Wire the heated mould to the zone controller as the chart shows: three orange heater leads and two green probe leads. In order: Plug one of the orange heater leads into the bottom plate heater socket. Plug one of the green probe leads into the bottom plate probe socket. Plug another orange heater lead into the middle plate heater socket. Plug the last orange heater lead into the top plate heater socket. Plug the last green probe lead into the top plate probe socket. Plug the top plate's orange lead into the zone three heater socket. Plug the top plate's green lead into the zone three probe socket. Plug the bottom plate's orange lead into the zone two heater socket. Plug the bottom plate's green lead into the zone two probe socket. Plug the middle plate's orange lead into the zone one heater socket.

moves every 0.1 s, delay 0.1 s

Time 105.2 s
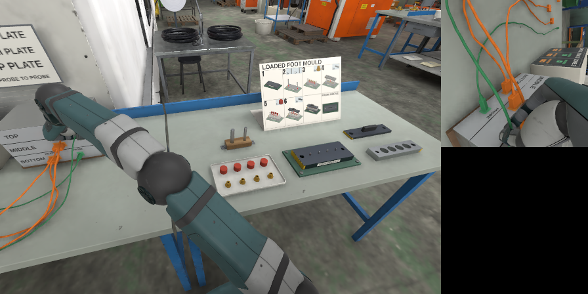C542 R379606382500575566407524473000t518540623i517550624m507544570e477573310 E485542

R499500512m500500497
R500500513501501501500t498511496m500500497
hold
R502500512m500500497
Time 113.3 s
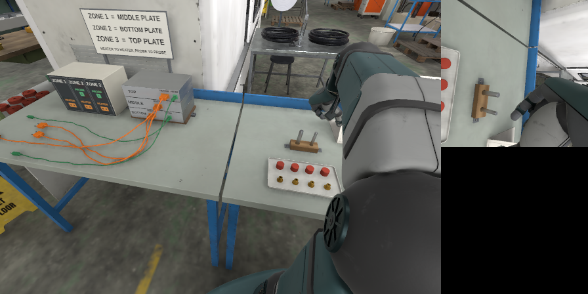C542 R584583375559580507461521589028t515517624i515577625m506544574e535535265 E485542

B497500587
B497500588
B496500589
B496500589
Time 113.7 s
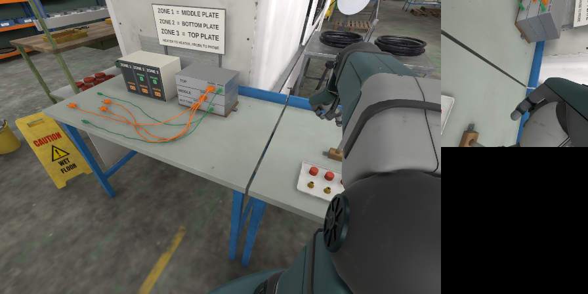C542 R584583375559580507461521589028t515517624i515577625m506544574e535535265 E485542

B497500590
B497500589
B497500587
B496500584
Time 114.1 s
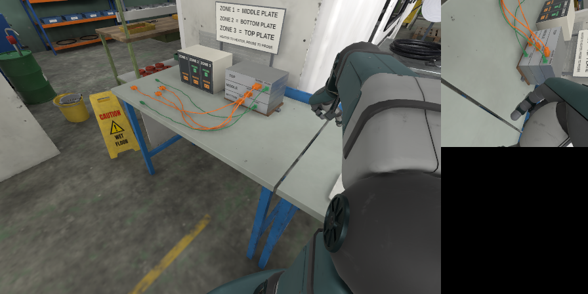C542 R584583375559580507461521589028t515517624i515577625m506544574e535535264 E485542

B497500581
B497500578
B497500575
B497500570
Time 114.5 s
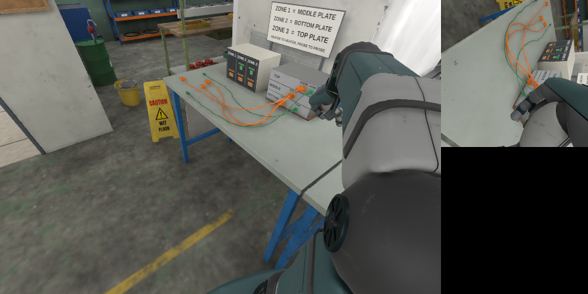C542 R584583375559580507461521589028t515517624i515577625m506544574e535535265 E485542

B498500564
B498500559
R500500500 B498500553
B498500548
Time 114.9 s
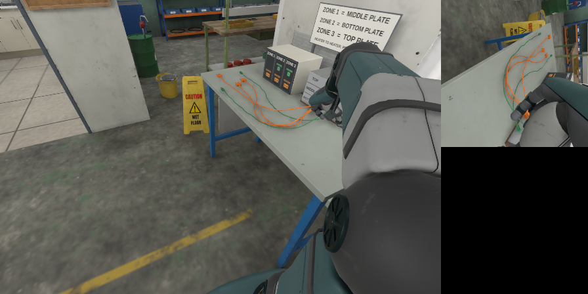C542 R584583375559580507461521589028t515517624i515577625m506544574e535535264 E485542

B498500541
B498500534
B499500526
R501500500 B499500520
